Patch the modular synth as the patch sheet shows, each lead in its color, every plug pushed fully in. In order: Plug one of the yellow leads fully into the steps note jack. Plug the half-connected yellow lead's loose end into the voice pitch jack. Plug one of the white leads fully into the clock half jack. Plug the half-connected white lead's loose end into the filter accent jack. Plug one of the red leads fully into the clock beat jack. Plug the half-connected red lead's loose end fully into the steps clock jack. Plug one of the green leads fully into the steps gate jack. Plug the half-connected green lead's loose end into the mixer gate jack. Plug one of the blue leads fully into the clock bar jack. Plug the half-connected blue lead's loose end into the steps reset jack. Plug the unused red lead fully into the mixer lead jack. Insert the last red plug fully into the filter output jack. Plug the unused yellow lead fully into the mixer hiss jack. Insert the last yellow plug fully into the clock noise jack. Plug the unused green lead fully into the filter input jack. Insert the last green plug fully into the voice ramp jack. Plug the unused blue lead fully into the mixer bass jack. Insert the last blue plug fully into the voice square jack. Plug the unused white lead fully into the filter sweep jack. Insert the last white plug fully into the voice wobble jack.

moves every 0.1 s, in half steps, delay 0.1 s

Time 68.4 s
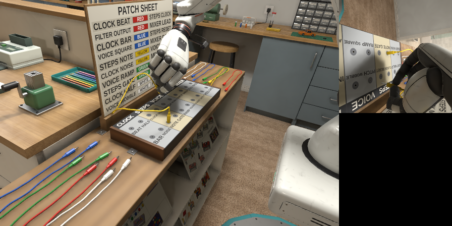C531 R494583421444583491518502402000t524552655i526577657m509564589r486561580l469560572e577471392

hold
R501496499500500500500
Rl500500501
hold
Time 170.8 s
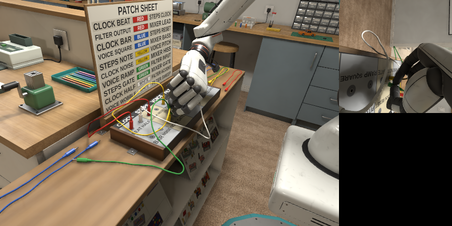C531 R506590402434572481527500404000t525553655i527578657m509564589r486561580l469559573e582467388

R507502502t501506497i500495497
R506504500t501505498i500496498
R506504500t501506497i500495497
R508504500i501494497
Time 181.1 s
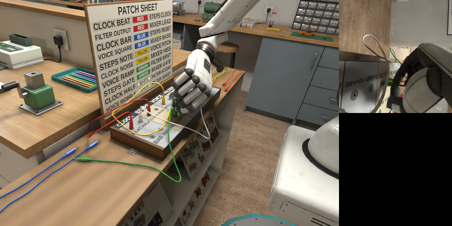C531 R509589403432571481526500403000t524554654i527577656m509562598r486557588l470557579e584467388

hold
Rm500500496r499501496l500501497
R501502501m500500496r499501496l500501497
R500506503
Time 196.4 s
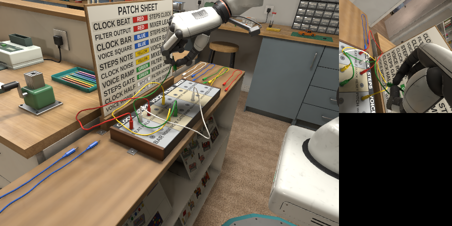C531 R508560423464591518415476452000t524553655i526577657m509564589r486561580l469559573e607456358

R533502540516468502500
R535502539515468505500
R533502537515466505500
R530502537514468503500
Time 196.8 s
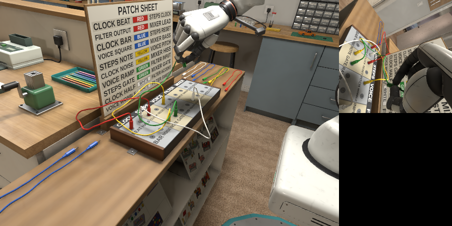C531 R516560433454587520434482427000t524553655i526577657m509564589r486561580l469559573e603457369

R530502537515468505500
R530502537515468505500
R529502536515468505500
R528502534514466506500
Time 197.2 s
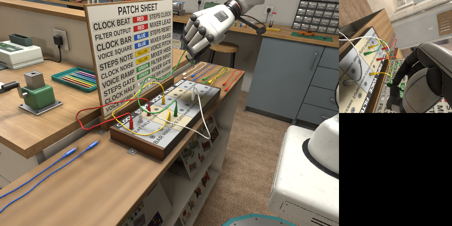C531 R523560441445582517455489411000t524553655i526577657m509564589r486561580l469559573e601459378

R528502534514466506500
R528502534514468506500
R526502533514468506500
R526502533515466507500
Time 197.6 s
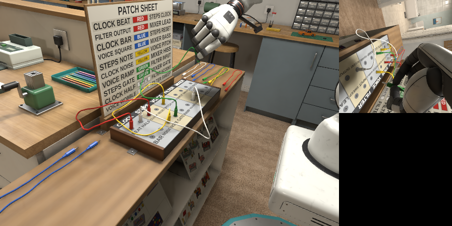C531 R529561448437577510481497402000t524553655i526577657m509564589r486561580l469559573e600463388

R523502533515466507500
R523502533514466506500
R522502532514468506500
R521508530511470506500
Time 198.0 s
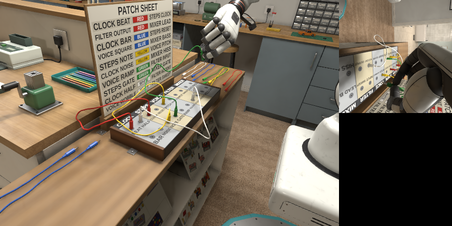C531 R534561455431572502504506400000t524553655i526577657m509564589r486561580l469559573e599467395

R516516526507474504500
R510532519501482501500
R505546511497488500500
R501554504493496498500
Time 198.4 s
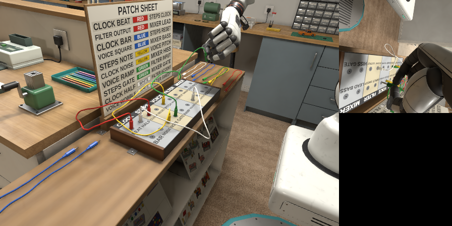C531 R538566460429569490525511404000t524553655i526577657m509564589r486561580l469559573e596474407

R499552501492500497500
R497550500492500497500
R497550500492502497500
R500548500493502498500
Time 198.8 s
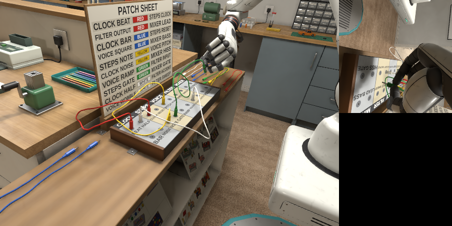C531 R538578461430569483526504404000t524553655i526577657m509564589r486561580l469559573e594481414

R501540499494500497500
R501522499
R500504497500502500500
R500498497
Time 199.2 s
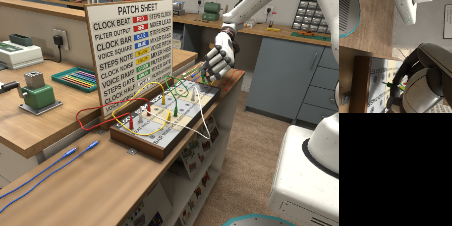C531 R538586461431569481526499404000t524553655i526577657m509564589r486561580l469559573e593485418

hold
hold
R499502499503498494500
R497508497503498492500
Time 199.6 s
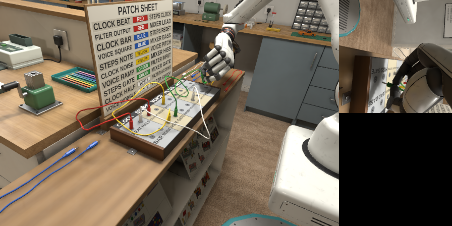C531 R538586461431570481526500403000t524553655i526577657m509564589r486561580l469559573e593485417

R497510497503500492500
R499510499502500493500
R500510497501500496500
R500512497
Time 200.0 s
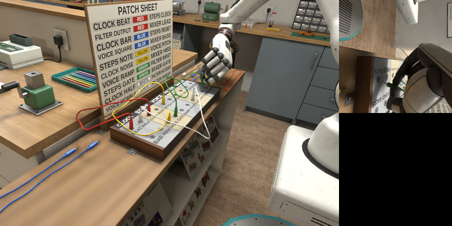C531 R538589461435574482527500404000t524553655i526577657m509564589r486561580l469559573e592485418

hold
hold
hold
hold
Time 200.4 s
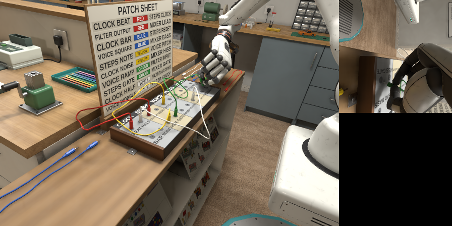C531 R538590461435574482526500404000t524553655i526577657m509564589r486561580l469559573e592486418

hold
R503498500
R506498500
hold
R504500499
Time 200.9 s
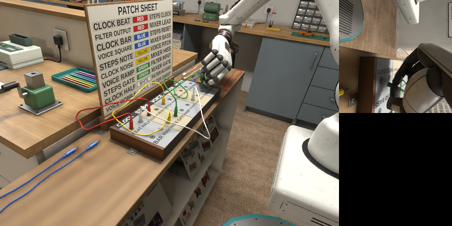C531 R538590461435574482526500404000t524553655i526577657m509564589r486561580l469559573e592486418

R506500500
R507502499
R506504500
R506504500
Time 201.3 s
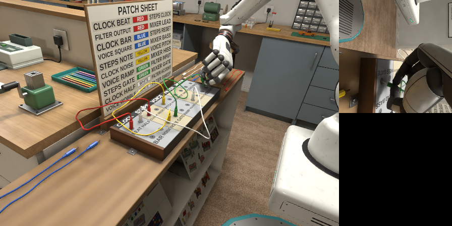C531 R539590461435574482526500404000t524553655i526577657m509564589r486561580l469559573e592486418

R507500502
R511498500500500503500
R514500500499500504500
R516502502499500504500
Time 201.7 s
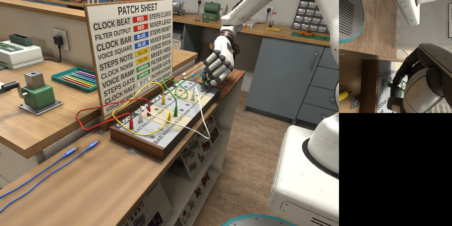C531 R541590462434573482526500404000t523553655i526577657m509564589r486561580l469559573e593486419

R515502505499500504500
R514504503499500504500
R508504500
hold
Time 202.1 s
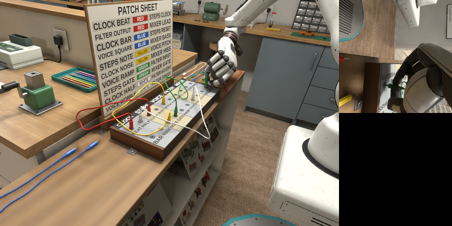C531 R543590462432571481526500404000t523553655i526578658m509564589r486561580l469559573e595487420

hold
hold
hold
hold
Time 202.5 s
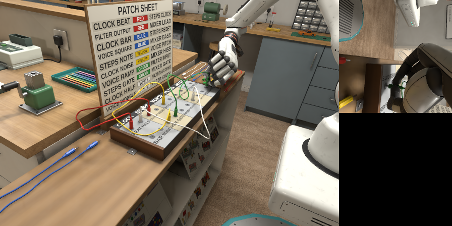C531 R544591462432571481526500404000t523553655i526577658m509564589r486561580l469559573e595487420

hold
Rt504510496l501500499
hold
R499500501t504515493i503485491m500500501l501500500
R497502503t504518491i504482489
R496504501
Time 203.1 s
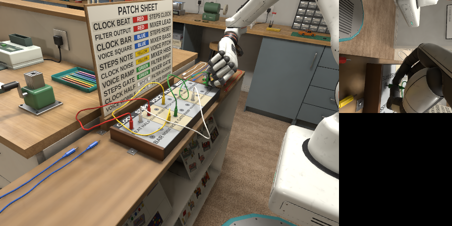C531 R544591463432571481526500404000t525553655i527578658m509564590r486561580l469559572e595487420

R497508500t503518491i503481488m500500499
R499510499
R499510499
R497512500
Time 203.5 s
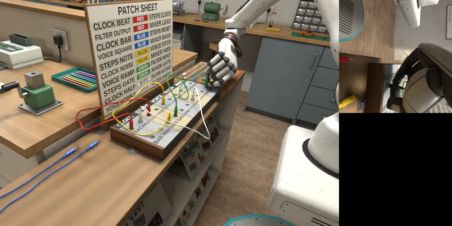C531 R543592463432571481526500404000t524553655i526578658m509564589r486561580l469560572e595488421

R497514500
R497514500
R497514500
R499512501
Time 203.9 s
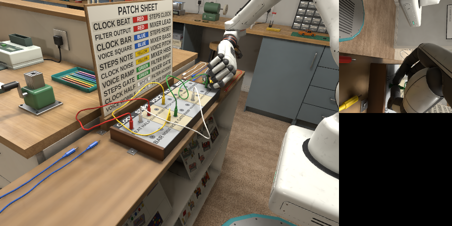C531 R543594463432571481526500404000t523554655i527578658m509564589r486561580l469560572e594489421

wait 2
R497508500t504517492i503481489
R497504500t502508496i501491495
R497500500t500499500i499500500
Ri500501500
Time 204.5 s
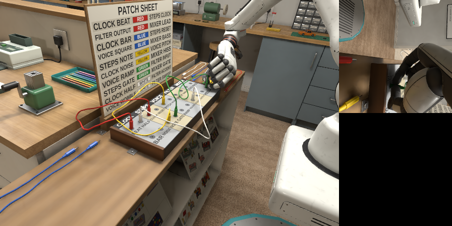C531 R543594463432571481526499403000t522554654i526578658m509564589r486561580l469560572e594489421

Rt500498500i500502500
Rt500497500i500502500
Rt500496500i500504500
Rt501492500i499510499m500498507r500498505l500500503
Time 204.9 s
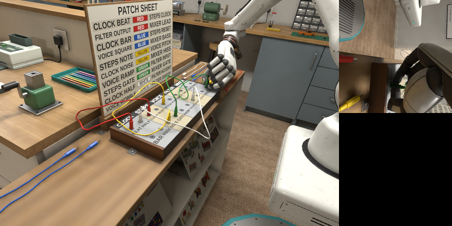C531 R543594463432571481526500403000t522551654i526581658m509564589r486561580l469560572e594489421

Rt501495500m500497510l500499505
Rt502497500i499505499m500497511r500496506l500498505
Ri499499499m500500509r500498507l501497508
R501498496m500501506r500499506
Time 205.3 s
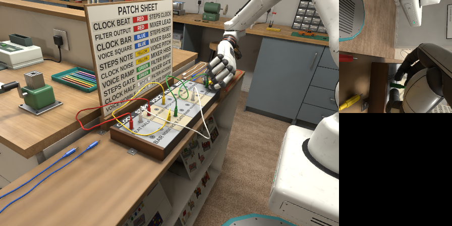C531 R543594463432571481526500404008t524546654i525590657m509560600r486557586l469558578e594489421

Rm500500503r500500506l501498504
Ri500499500m500501502l500500502
Rm500501502r500500503l500500502
hold
hold
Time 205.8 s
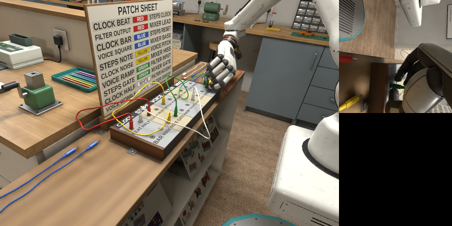C531 R543594463432571481526500404008t524546654i525588657m509562605r486557593l469556584e594489421

R511482500501502501500
R521466502504504501500t501504499i501495498m500500499r500500498l501500499
R523448500507506502500t500502500i500498500m499500500r499500500l501500500
R518434499508508500500t500502499i500497499
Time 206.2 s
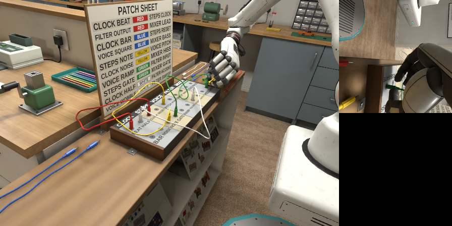C531 R546588464431571486523503403005t525548654i525585656m509562605r486557593l470556584e597484417

R510430490507516499500t500508497i501493497m500500497r500501497l500500497
R498438480503524497500t500498500i500500501m500500501r501500500l500499500
R484460471496530493500t501503499i501496499m500500499r500500498l500500499
R474476470492532491500t500497502i500502502m500500503r500500502l500500502
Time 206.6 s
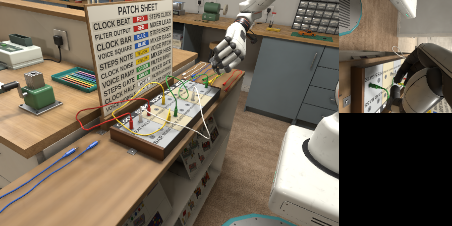C531 R547576462432573498509506401001t525550653i526583656m509561604r486557592l470555583e600475408

R471486470490532493500t500502500i500497499m500501500r499500500l501500500
R472488468489534494500t499499502i499502501m500501502r500500502l501500501
R471488467487534493500r500500501
R471490467487534493500m500500501
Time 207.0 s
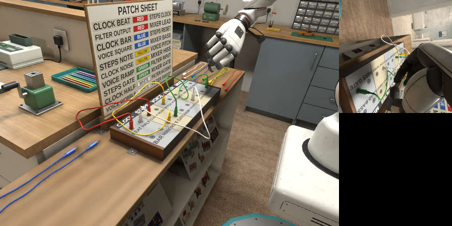C531 R541573456438578510483499401001t525550654i526583656m509562605r486557593l470555584e601468398

R469492468487534493500
R469492468487534493500
R469494468487532493500
R467496465487532496500
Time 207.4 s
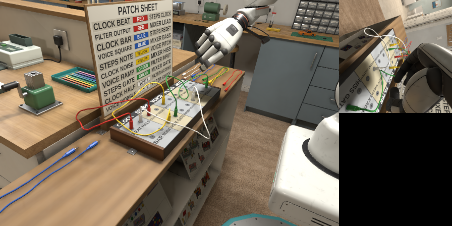C531 R534572449449584518455491411003t524549655i525585657m509562605r486557594l470556585e601462385

R467498465487534496500
R467496465486534494500
R465496467486534494500
R464496465487532496500
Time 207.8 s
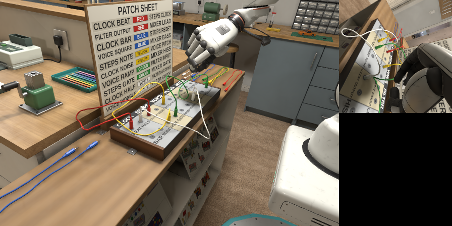C531 R527572443457588522435487425003t524549655i525585657m509562605r486557594l470556585e602459378

R464496465487532496500
R464496465486534497500
R464498463487534498500
R465498461487534498500m499500500
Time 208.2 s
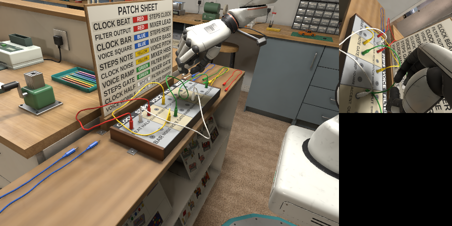C531 R520572435467592522417484447003t524549655i525585657m509562605r486557594l470556585e603457369

R467496460486534500500
R468496461486534500500i501500500
R470496460486532500500
R470496457484532501500
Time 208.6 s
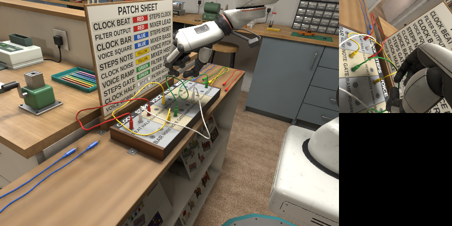C531 R513572427475595520406481472003t524549655i526585657m508562605r486557594l470556585e606456360

R471496456486534503500
R473498454486534503500
R475498454486532503500
R475496454484532504500i499500500m501500500
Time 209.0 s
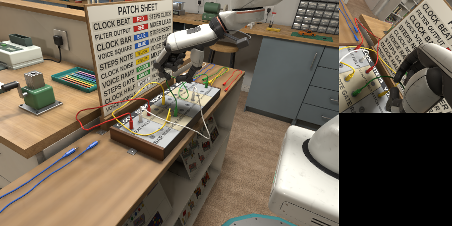C531 R507572417480597514402480500003t524549655i526585657m508562605r486557594l470556585e611455353

R474496453484532504500
R473498451484532504500
R471496456483532505500
R471498456483530505500
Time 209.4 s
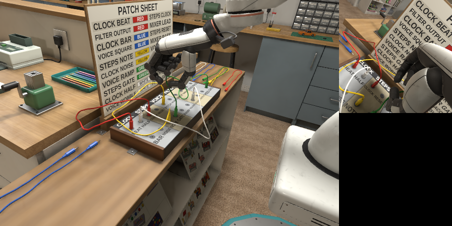C531 R501572406481598508406479527003t524549655i526585657m509562605r486557594l470556585e615456350

R475496463487526504500
R479496470490520504500
R481494474491518505500
R478496471490522504500
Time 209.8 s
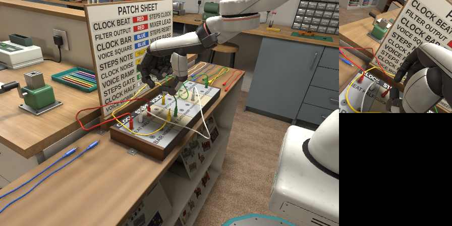C531 R495572397478598502415480549003t524549655i526585657m509562605r486557594l470556585e616456351

R474498461486528505500
R468500456484532504500
R468498456486532505500
R465500456486532505500
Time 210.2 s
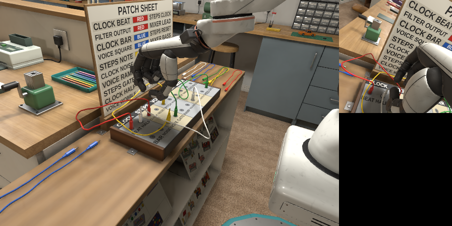C531 R488572388475597497430484570003t524549655i526585657m509562605r486557594l470556585e613455353

R465500458487534507500
R465502461487534507500
R463502461487534507500
R462504464490532507500
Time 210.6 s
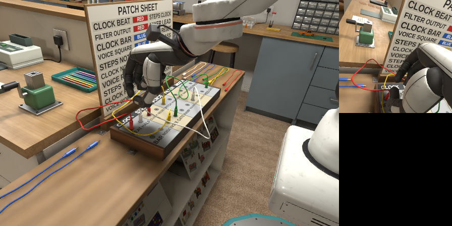C531 R480572379468595495452488587003t524549655i526585657m509562605r486557594l470556585e604456354

R461506465491532505500
R458510468491534505500
R457512472493534507500
R455514474494534508500
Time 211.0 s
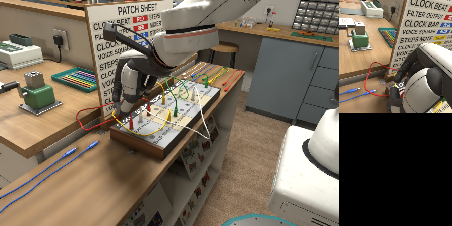C531 R471573373463593499475492596003t524549655i526585657m509562605r486557594l470556585e593457352

R457514475493534510500
R458514477494534511500
R458514477496534510500
R458514477497534511500
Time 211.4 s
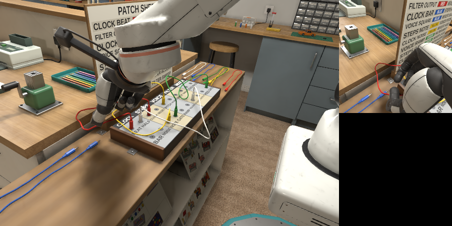C531 R461577367457590506502495600003t524549655i526585657m509562605r486557594l470556585e578462348

R458514479496532513500
R459514481496532513500
R461516482496532513500
R464532482497530511500
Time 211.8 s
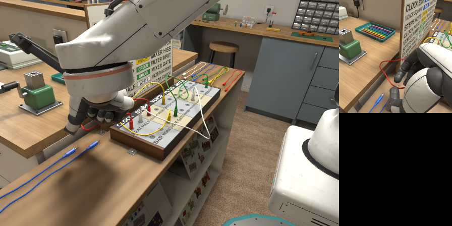C531 R451580363452586515529499596003t524549655i526585657m509562605r486557594l470556585e563470342

R468554487498526507500
R478562491500520503500
R489554494500516500500
R499532499501510499500
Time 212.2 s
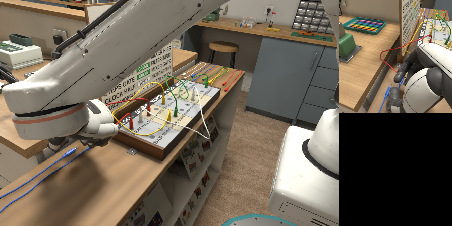C531 R445592361453585525547500588003t524549655i526585657m509562605r486557594l470556585e549482337

R503510500
R503500500
hold
hold
hold
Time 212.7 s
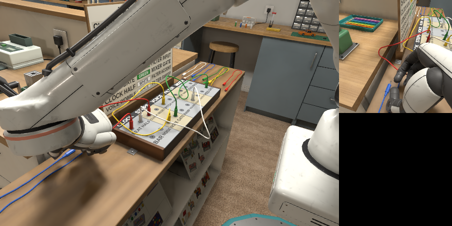C531 R445595361454585527549500587003t524549655i526585657m509562605r486557594l470556585e545486336

hold
R504496504
hold
hold
hold
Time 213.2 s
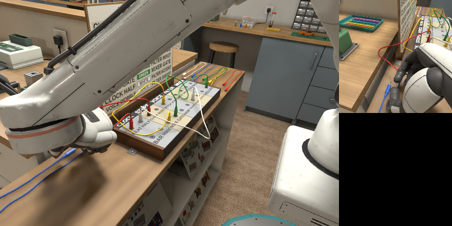C531 R445594361454585526549500587003t524549655i526585657m509562605r486557594l470556585e545486336

R487510512499500501500
R473524526
R467530532
R468528528500500503500
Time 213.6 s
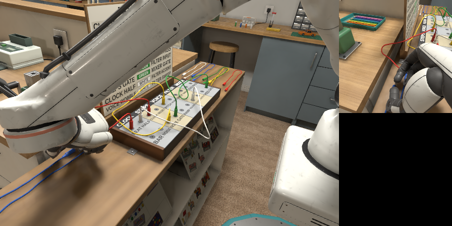C531 R441598365454585526550500587003t524549655i526585657m509562605r486557594l470556585e543489337

R481526518
R494526508500500500500
R507520499500498497500
R519514490501496496500
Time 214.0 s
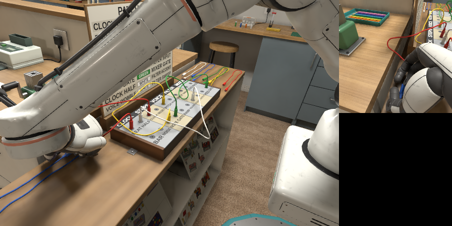C531 R437605368454585526550500587003t524549655i526585657m509562605r486557594l470556585e538495338

R527504485501496496500
R533498482500496494500
R536498479502496493500
R536498479503496494500
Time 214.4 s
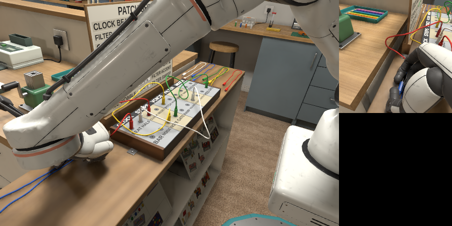C531 R443606364457587525547498588003t524549655i526585657m509562605r486557594l470556585e540493337

R536498482503496494500
R537498481500494494500
R537498481500494494500
R536498482502496493500
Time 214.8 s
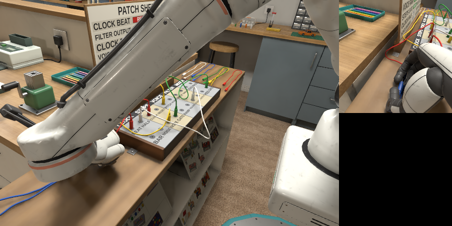C531 R451606359459588525542494590003t524549655i526585657m509562605r486557594l470556585e544488334

R534498481502496493500
R534498481500494494500
R531492484501494496500
R526482489
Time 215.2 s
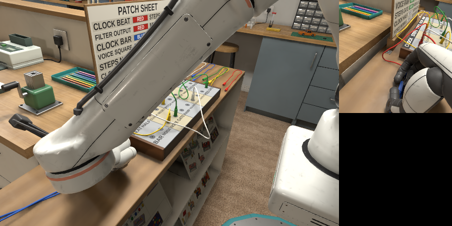C531 R458606356462589524539492592003t524549655i526585657m509562605r486557594l470556585e547485333

R517464492499498501500
R511452497497500506500
R511458497497508508500
R513472496497514511500
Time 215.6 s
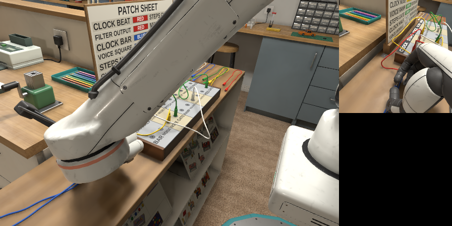C531 R461598354459588523539494592003t524549655i526585657m509562605r486557594l470556585e553480333

R511480495497516514500
R511482495496516513500
R510488496498510507500
R504494499500504503500
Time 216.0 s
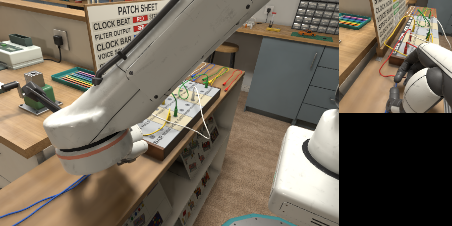C531 R463594353454585526549500587003t524549655i526585657m509562605r486557594l470556585e556477333

R501498501
hold
hold
hold
R500498497499490499500t500496500i499503500
